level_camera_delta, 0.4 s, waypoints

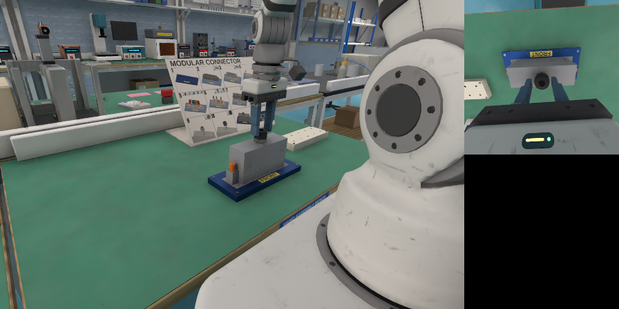R 81 208 608, 0 100 0, -72 0 -69, 40. Base. Camera 346, 2 42 91, 100 -4 0

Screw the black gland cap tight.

R500422499500500500500 B500500500
